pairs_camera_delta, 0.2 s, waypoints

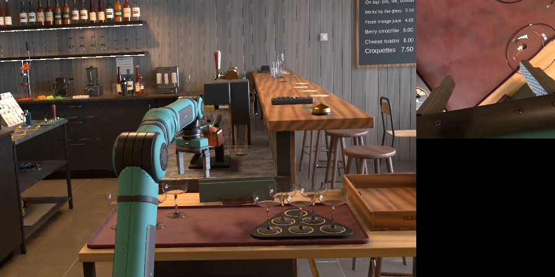R -51 117 1867, 5 99 16, -77 -7 64, 106. Camera 599, -4 -98 -17

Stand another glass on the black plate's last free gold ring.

position x=-66 y=+11 z=+53 rotation rx=+0.2 ry=-3.3 rz=-0.1
